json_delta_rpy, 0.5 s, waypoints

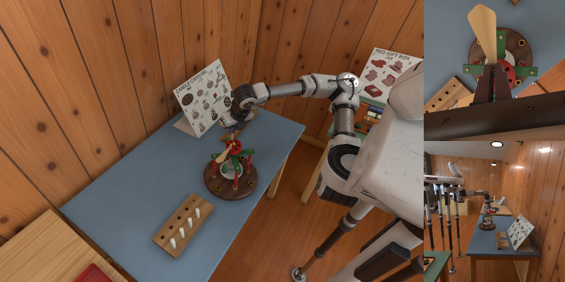R 663 -98 296, 25 -15 -96, -50 -86 1, 5. Base. Camera 310 548 990, 40 -57 -72, -82 -58 0

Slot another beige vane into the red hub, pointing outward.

{"arm": {"position": {"x": 1.5, "y": 2.5, "z": -12.0}, "rotation": {"roll": -2.1, "pitch": -0.2, "yaw": 0.5}, "grip": 0.00}, "base": {"forward": -0.1, "left": 0.0, "turn_left": 0.0}}
